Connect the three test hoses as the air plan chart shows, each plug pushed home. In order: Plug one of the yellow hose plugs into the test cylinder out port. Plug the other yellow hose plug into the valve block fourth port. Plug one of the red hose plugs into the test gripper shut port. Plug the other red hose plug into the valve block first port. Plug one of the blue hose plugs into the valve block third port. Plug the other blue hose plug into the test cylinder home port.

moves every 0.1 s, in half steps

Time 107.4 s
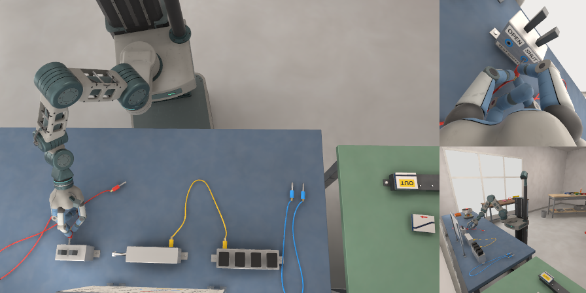C572 R359813279497562422400500504004t500492656i526500658m500514658r524500599e384717364

hold
hold
hold
R500494500
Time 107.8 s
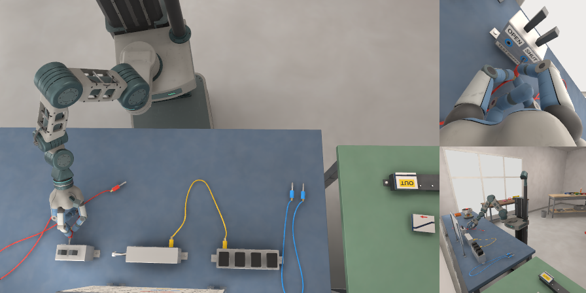C572 R359813279497562422400500504004t500490655i526500658m500513657r524500599e384717364

R501488498
hold
R501496498
R498500492
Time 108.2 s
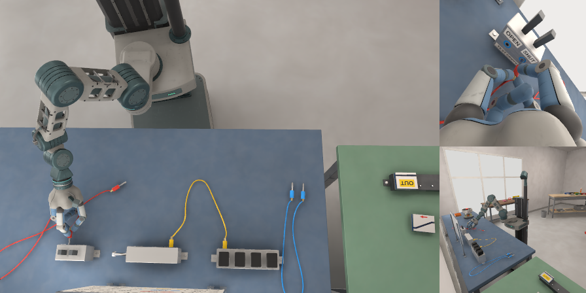C572 R359812278497562422400500504004t500490655i526500658m500513657r524500599e385716364

R498500484
R501500481
R502498479
R502498479t500499505
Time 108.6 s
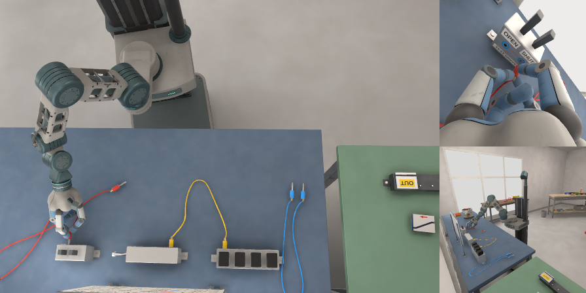C572 R359812277497563422400500504004t500491655i526500658m500513657r524500599e385716363

Rt500498507
Rt500500505
hold
Rt500510495
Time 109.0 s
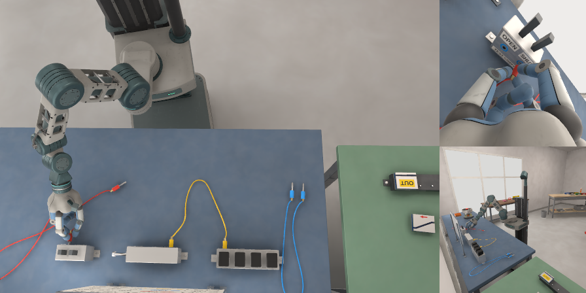C572 R359812275497563422400500504007t500485663i526500658m500511656r524500599e385717363

R501500496t500512490
R501500503
R502500508t500505495
Rt500506495
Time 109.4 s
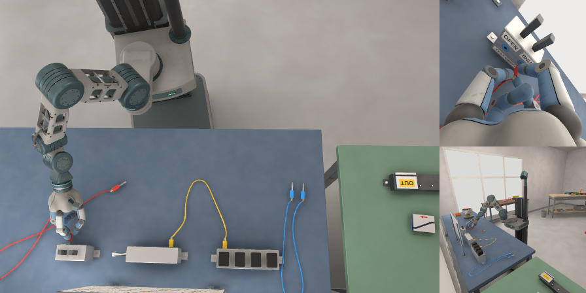C572 R360812276497562422400500503005t500489658i526500658m500512657r524500599e385716363

Rt500506496
Rt500508496
Rt500510497
Rt500512496m500493499
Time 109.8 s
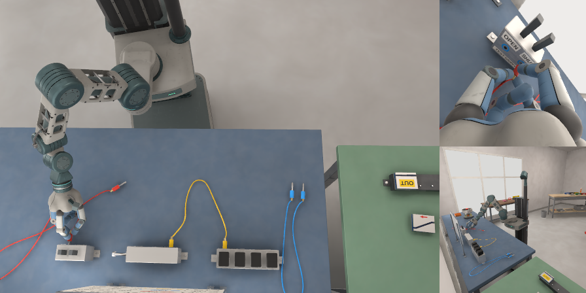C572 R360812276497562422400500503004t500490658i526500658m500513657r524500599e385716363

R498498503t500514494m500488498
Rt500515493m500486497
R499500502t500515491m500482493
Rt500516489m500478487
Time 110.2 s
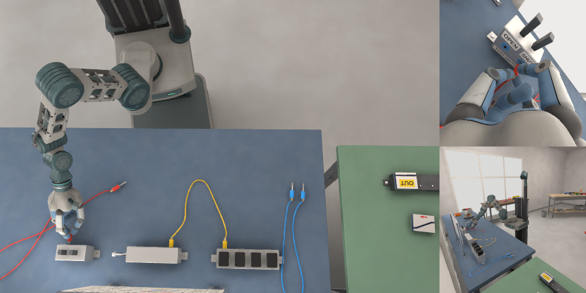C572 R359812276497562422400499504002t500491658i526500658m500512660r524500599e385716363

Rt500516487m500479488
hold
hold
hold
hold
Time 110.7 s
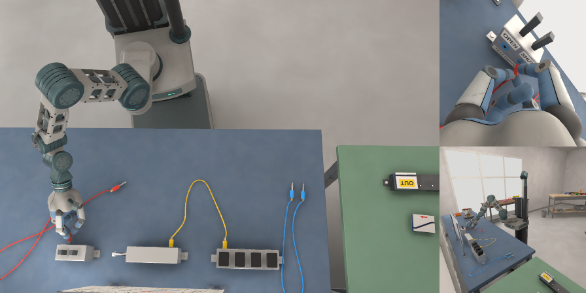C572 R359812276497562422400499504002t500490657i526500658m500511659r524500599e385716363

R500500493
R501500484
R501498477t500502500m500496497
R502498468t500505500m500496496
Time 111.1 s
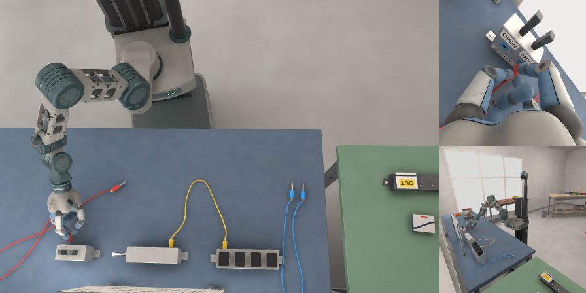C572 R359812276496563422400500504002t500489657i526500658m500511659r524500599e385717363

R501498460t500507500m500496496
R500498457t500510498m500493494
R498498457t500510497m500487492
R495500468t500510495m500481489
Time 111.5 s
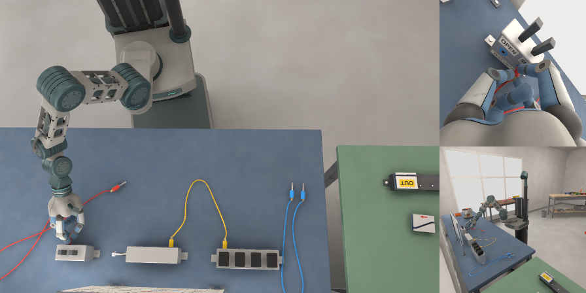C572 R360812273497563423400500503003t500493658i526500658m500514657r524500599e385718361

R494498484t500509493m500480490
R495498489
R495498497
R499498502
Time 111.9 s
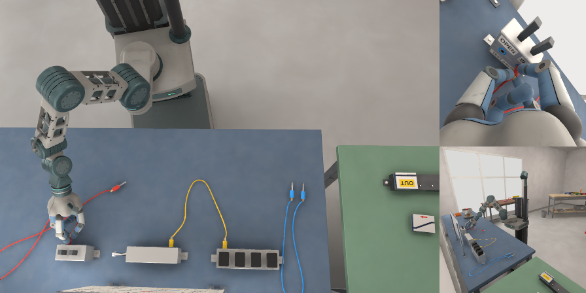C572 R359812273497563422400500503003t500491657i526500658m500512657r524500599e385717361

R499498502t500502499m500495499
Rt500503499m500491498
Rt500505497m500486495
R500500500t500508496m500482493
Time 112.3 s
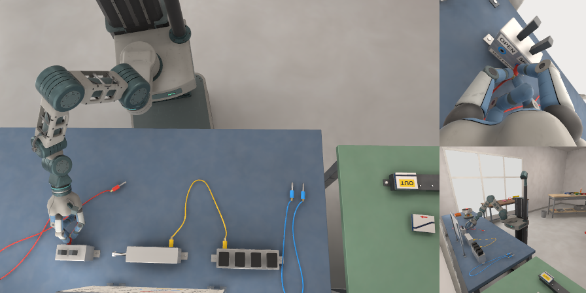C572 R359812273497562422400499504003t500488658i526500658m500511659r524500599e385717361

Rt500511493m500480489
R503500499t500515491m500479487
Rt500518489m500482489
hold
Rt500492500m500510501
Rt500483498m500511500
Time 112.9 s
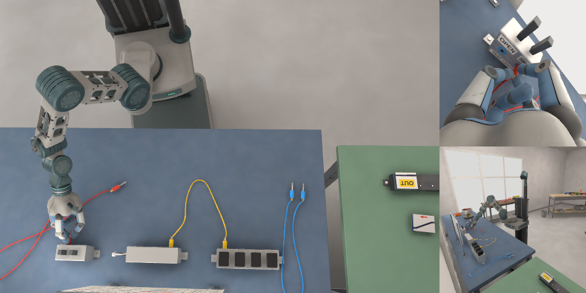C572 R359812273497562422400499504004t500488657i526500658m500511658r524500599e385717361

Rt500485496m500511500
Rt500489499m500510500
Rt500501502m500502500
Rt500505503
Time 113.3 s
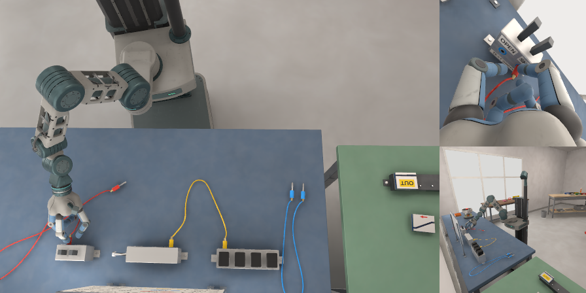C572 R360812273497562422400500503031t500473656i526500658m500523659r524500599e385717361

Rt500507502m500497499
Rt500504500
hold
hold
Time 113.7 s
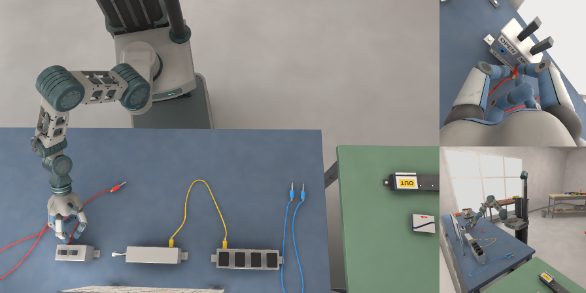C572 R359812273497562422400500503022t500480657i526500658m500520658r524500599e385717361

R500480517
R502462536500496500500
R506456545501486503500
R508466542504474505500
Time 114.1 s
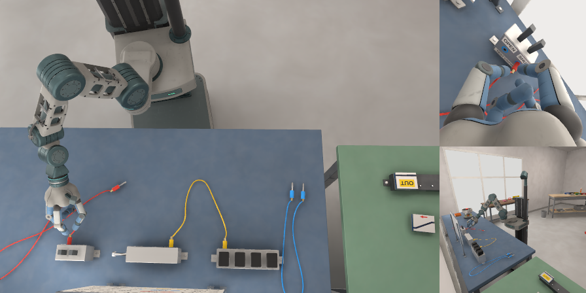C572 R360805280501563422400498497022t500480657i526500658m500520658r524500599e387713367

R509480533505466506500
R512492525507462507500
R512498518507462507500
R512500515505462506500
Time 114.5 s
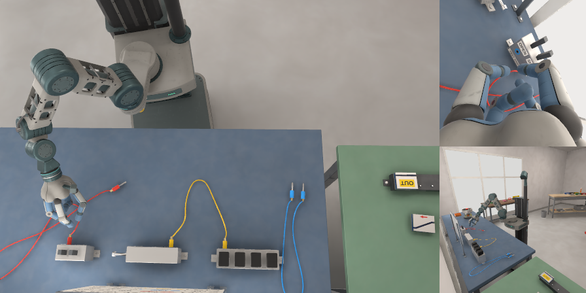C572 R363803285516566427404494474022t500480657i526500658m500520658r524500599e383712371

R512500518504462508500
R512498518504462508500
R513498516507462507500
R512500515507464507500
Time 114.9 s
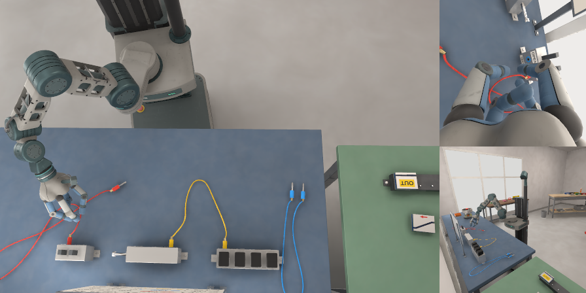C572 R366803289531570436415490448022t500480657i526500658m500520658r524500599e377713371

R512500515505464506500
R513500516505464506500
R512500518506464509500
R513498516506462509500
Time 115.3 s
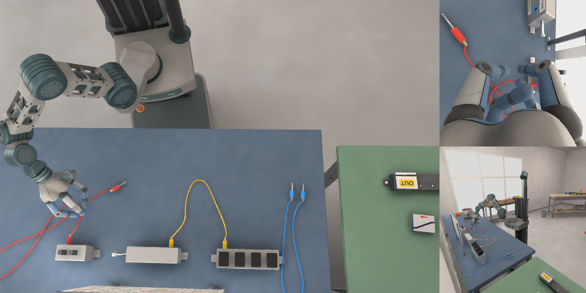C572 R369803293543576451435488425022t500480657i526500658m500520658r524500599e374715369

R514498515505462506500
R513500516505464506500
R513500516507464507500
R516498516507462507500
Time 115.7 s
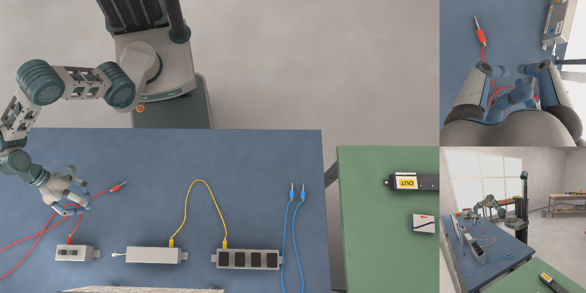C572 R372803297550580467459489410022t500480657i526500658m500520658r524500599e371717366

R513500516504464508500
R513500516504464508500
R514498515507464507500
R514500515507464507500
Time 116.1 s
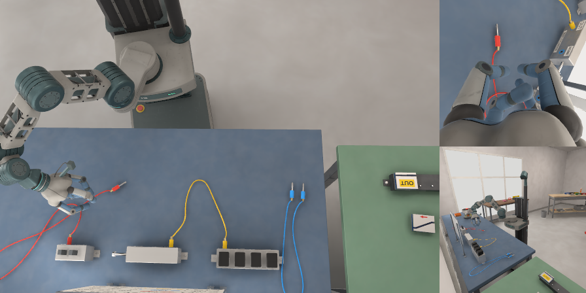C572 R375803301552584485485491402022t500480657i526500658m500520658r524500599e370719362

R513500516505464506500
R515498517504462508500
R516500516506462509500
R517500514507464507500
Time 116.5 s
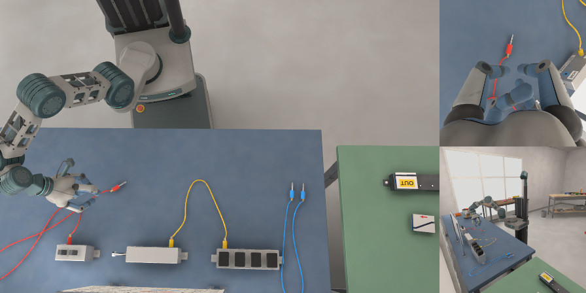C572 R378803305549587500509494401022t500480657i526500658m500520658r524500599e370721358

R516500516507464507500
R514504515505466506500
R518516512504476505500
R519526511502486504500e539494495
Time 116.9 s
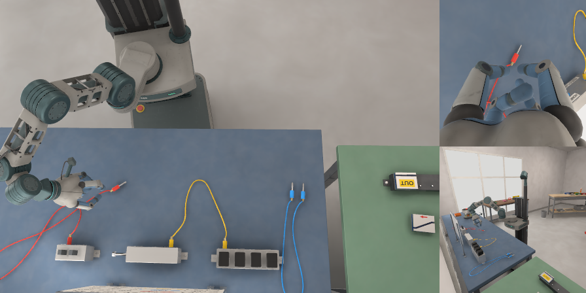C572 R381804308544589514532499405022t500480657i526500658m500520658r524500599e373722355

R513520509e532494500
hold
hold
hold
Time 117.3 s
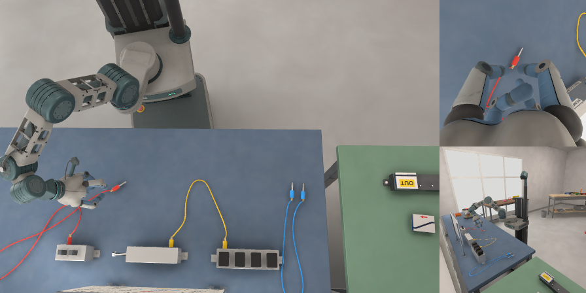C572 R383807309543589515535500406022t500480657i526500658m500520658r524500599e377722355

hold
R515516506502500494500
R528532512505502489500
R530538513506502487500
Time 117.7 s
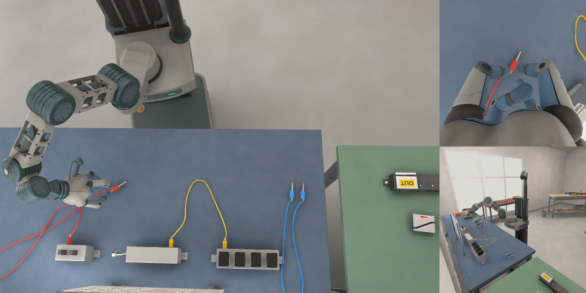C572 R387811311547586517534500406022t500480657i526500658m500520658r524500599e377723354

R527534511503502488500
R516528508
R509524504
R506520502
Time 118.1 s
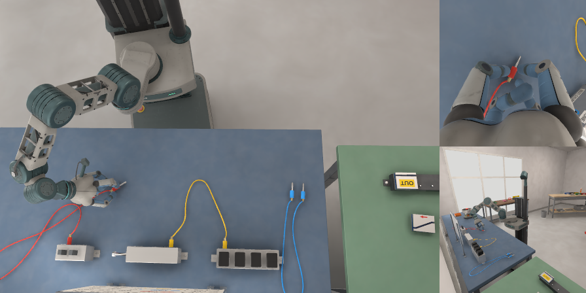C572 R390817312551584518533500406022t500480657i526500658m500520658r524500599e376725352

R502518501500500500500
R500512500
hold
Rt500501501
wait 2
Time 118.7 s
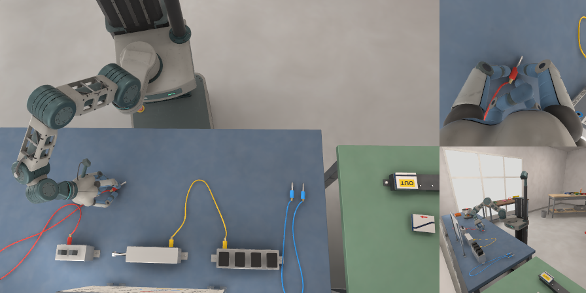C572 R390819312551584518533500406021t500481658i526500658m500520657r524500599e376725352

hold
Rt500502500i505500499m500495500
Rt500507501m500493499
Ri506500500m500493499
Rt500507500i507500500m500492497
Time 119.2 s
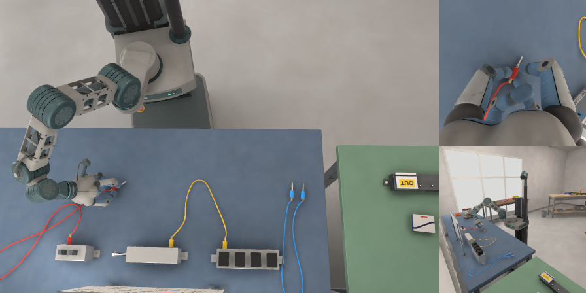C572 R390819313551584518533500406012t500485659i530500657m500515657r524500599e376725352

Rt500509499i506500501m500491496
Rt500510497m500491495
Rt500511495i502500500m500491496
Rt500509494
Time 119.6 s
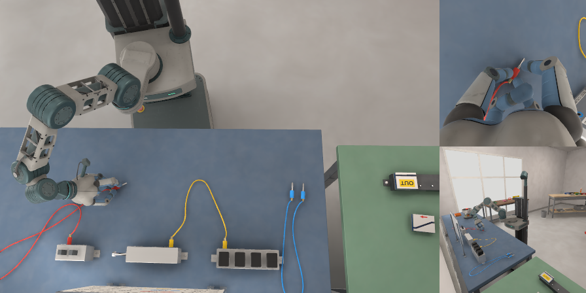C572 R390818313551584518533500406006t500488660i536500658m500513657r524500599e376725352

Rt500504496
Rt500501497
Rt500501497
Rt500503496
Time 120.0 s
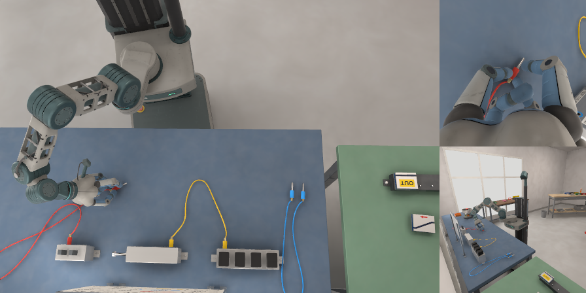C572 R390819312551584518533500406007t500486658i537500657m500512656r524500599e377725351

Rt500501499
R502502501501508496500m500494497
R504502501501516491500
R507504500501524488500
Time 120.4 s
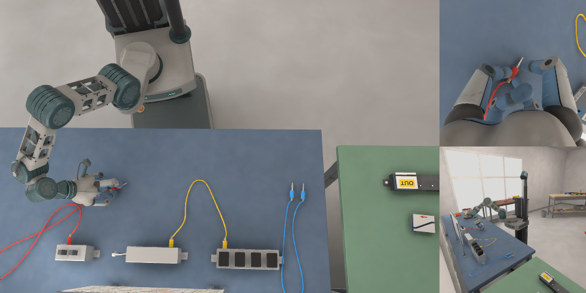C572 R390819312555582515528499404007t500485658i537500657m500511656r524500599e375726352

R509504501500528486500
R512504501498530484500
R509504501498532484500t500502499m500495498
R512506501500532486500
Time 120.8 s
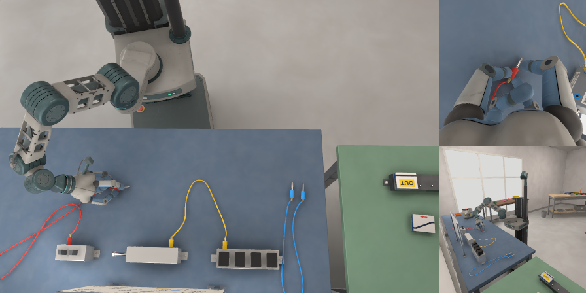C572 R392819312564576502507497400007t500485657i537500657m500511656r524500599e371725355

R512506501500532486500
R512506501498532484500
R512504501498532484500
R512504501500530486500
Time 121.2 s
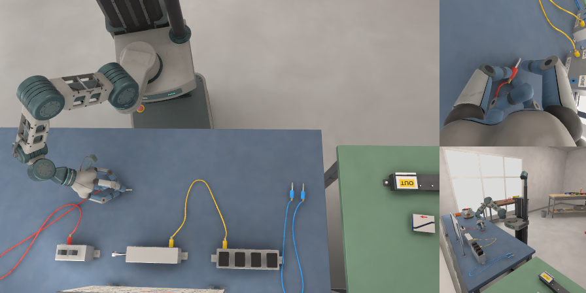C572 R394819312570570488487497401008t500485657i537500657m500511656r524500599e368725359

R512506501500530486500
R509504501501526488500
R507504500500518490500
R507504500499510494500
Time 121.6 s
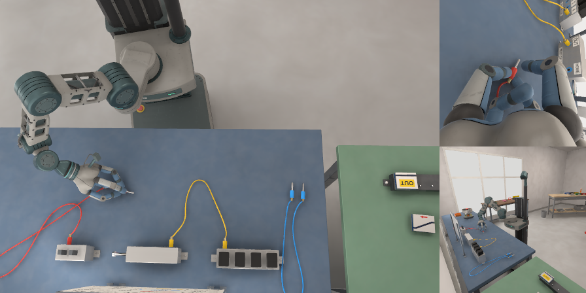C572 R396819312573564475468499405008t500484657i537500657m500511656r524500599e365725362

hold
hold
R501502498t500497500i502500500m500502500
hold
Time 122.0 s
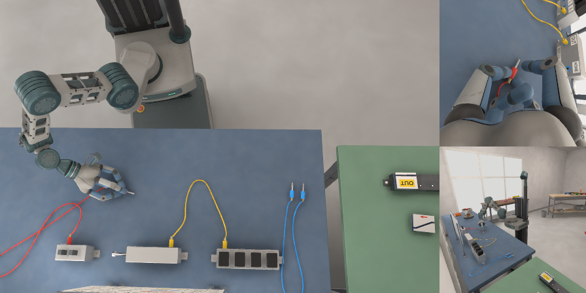C572 R396819312573562472465499406009t500483658i537500657m500511656r524500599e365725362

hold
Rt500497500i501500500m500502500
Rm500502500
Rt500497500m500502500
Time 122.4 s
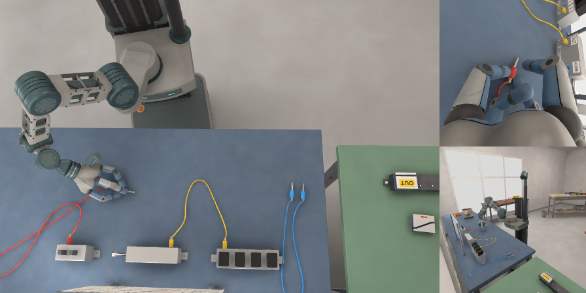C572 R396820312573562472465499406014t500481657i539500657m500514656r524500599e365725362

Rt500497500m500502500
Rt500497501m500502500
R500502500501500498500t500497502m500502500
Rt500500501m500502500
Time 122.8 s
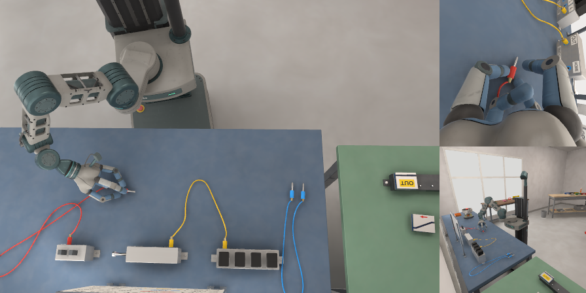C572 R396819312573562472465499406018t500479657i539500657m500516656r524500599e365725362

Rt500502501m500502500
R503502499t500503501m500502500
Rt500503500m500502500
R501502498500494500500
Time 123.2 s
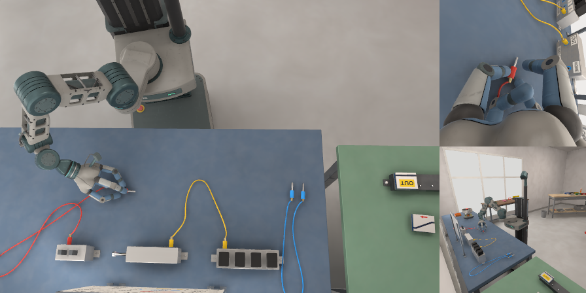C572 R396819312574562473465500406018t500481658i539500657m500518656r524500598e365725362

R501502498499488502500t500500499
R501502498499486502500t500498498
R501502498500486500500t500496498
R501502498500486500500t500495499
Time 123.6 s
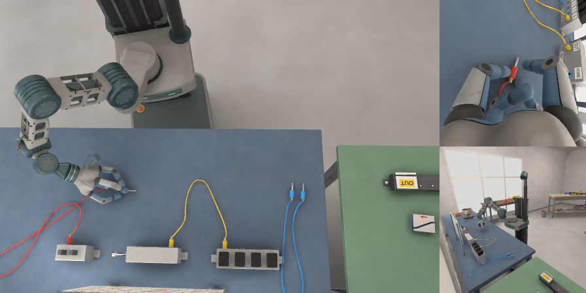C572 R397820312575562478473500404019t500481656i539500657m500519656r524500598e364727360

R500502500500486500500t500498501
R501502498500486500500t500501501m500501500
R501502498500488500500t500503502
R501502498500492500500t500504502
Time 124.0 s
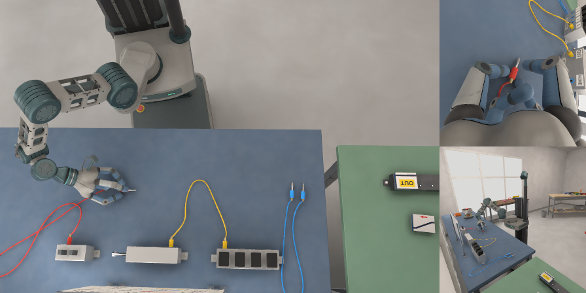C572 R397820312577563487483500401022t500479657i539500657m500520656r524500598e364729357

Rt500504502
Rt500504501
Rt500502500
Rt500499498
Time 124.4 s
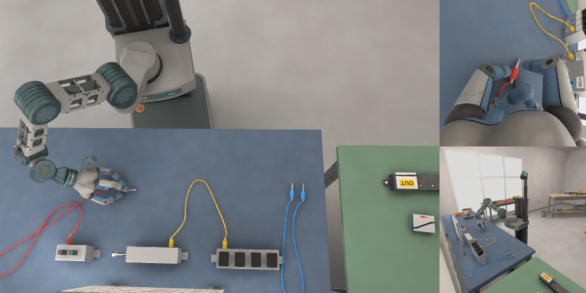C572 R397819312577562489485500401019t500482659i539500657m500520656r524500599e363729357

Rt500493499
Rt500493498
Rt500493498
Rt500495499
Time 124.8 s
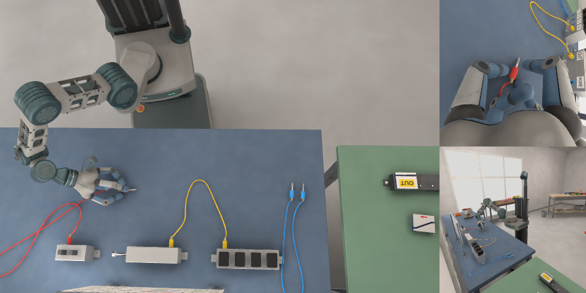C572 R397820312577563488485500401026t500475656i539500657m500520656r524500598e364729357

Rt500507501i498500500m500495500
Rt500507502
Rt500507501
Rt500507501
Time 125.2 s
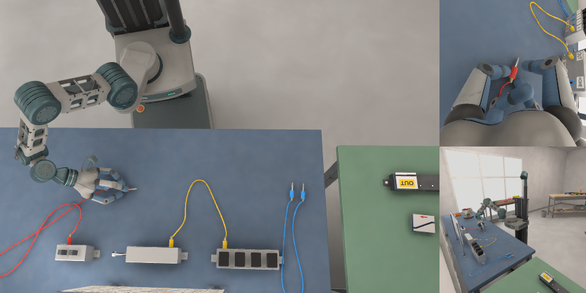C572 R397819312577562488485500401015t500481658i537500657m500515656r524500598e364729357

Rt500507501
Rt500507501
Rt500507500
Rt500510498m500498500
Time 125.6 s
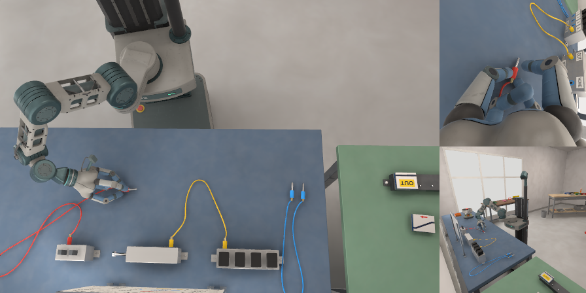C572 R397819312577562489485500401009t500488660i537500657m500516657r524500599e363729357

Rt500510495m500497500
Rt500506495
Rt500498498
Rt500493499
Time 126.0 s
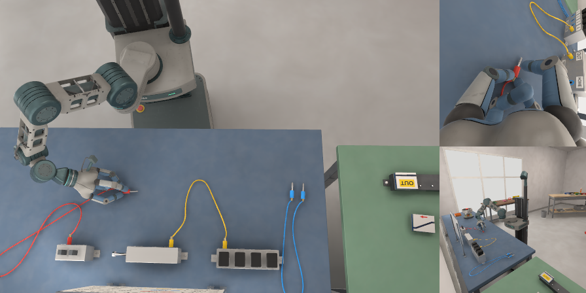C572 R397819312577562488485500401007t500491657i537500657m500516658r524500599e363729357

Rt500493499
Rt500495501
Rt500502500m500498499
R500502500t500502500
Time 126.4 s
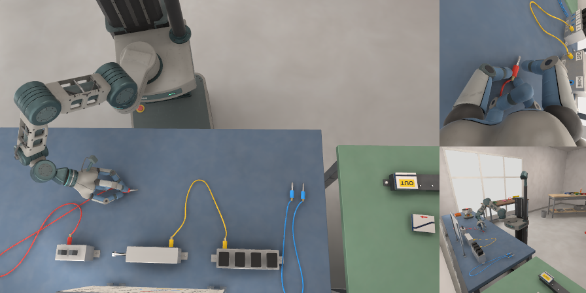C572 R397820312577562488485499401011t500485657i537500657m500515657r524500599e364729357

R500500500t500502500
R500498500t500502500m500499500
hold
R500496500t500502500
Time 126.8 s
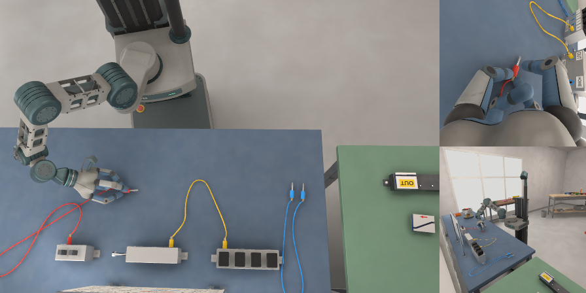C572 R397819312577563488485500401007t500488657i537500657m500514657r524500599e364729357

Rt500502500
R500498500
R500496500t500500501
R500494500t500499501
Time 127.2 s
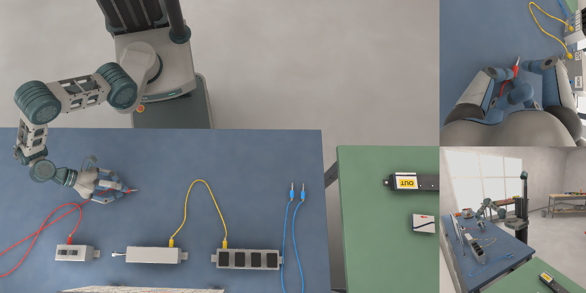C572 R397819312577563488485500401006t500490657i537500657m500514657r524500599e364729357

R500492500
R500486500
R500476500
R501464503
